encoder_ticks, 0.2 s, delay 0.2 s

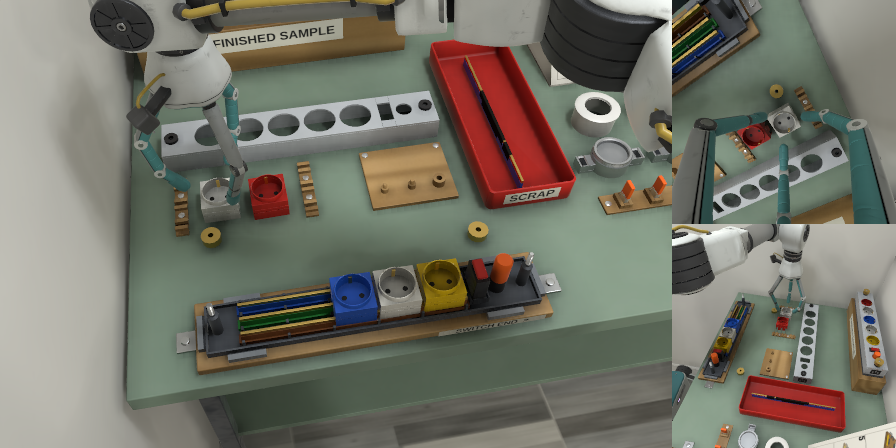R joints 110 -4 -102 68 106 -83 46, 655 152 55, -1 0 -100, 92 40 -1, 58, tips 0 -36 199, 31 18 200, -31 17 199. Torso joints 243. Camera 125 138 645, 58 -14 -80, -27 -96 -2
3297,2005,891,2822,3251,1100,2571,58,0,-36,199,31,18,200,-31,17,199,243

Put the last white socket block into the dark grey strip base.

3284,2006,884,2827,3239,1115,2576,58,0,-36,199,31,18,200,-31,17,199,243
